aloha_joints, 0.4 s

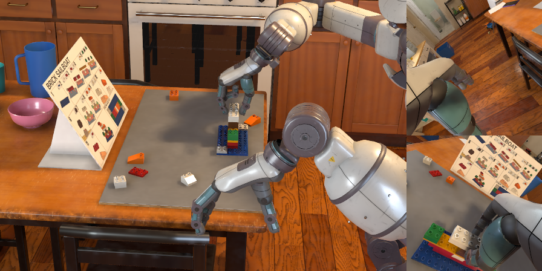R joints 123 61 -85 134 55 -83 76, 639 -184 120, 0 0 -100, 100 -3 0, 17, tips 21 32 153, 23 83 155, 9 56 79. L joints 44 71 25 110 72 -90 11, 621 594 229, 0 0 -100, -100 0 0, 119, tips 21 13 152, 30 -130 154, 6 -130 154. Torso joints 282. Base. Camera 633 1671 969, 5 -89 -45, -100 -6 1
[0.765, 1.236, 0.434, 1.924, 1.264, -1.579, 0.199, 1.00, 0.021, 0.013, 0.152, 0.030, -0.130, 0.154, 0.006, -0.130, 0.154, 2.146, 1.071, -1.477, 2.346, 0.960, -1.447, 1.325, 0.15, 0.021, 0.032, 0.153, 0.023, 0.083, 0.155, 0.009, 0.056, 0.079, 0.282, 0.000, 0.000, 0.000]

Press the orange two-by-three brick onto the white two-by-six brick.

[0.763, 1.235, 0.432, 1.925, 1.261, -1.578, 0.199, 1.00, 0.021, 0.013, 0.152, 0.030, -0.130, 0.154, 0.006, -0.130, 0.154, 2.209, 1.100, -1.443, 2.304, 1.056, -1.445, 1.241, 0.21, 0.021, 0.027, 0.153, 0.022, 0.089, 0.155, 0.009, 0.056, 0.089, 0.284, 0.000, 0.000, 0.000]
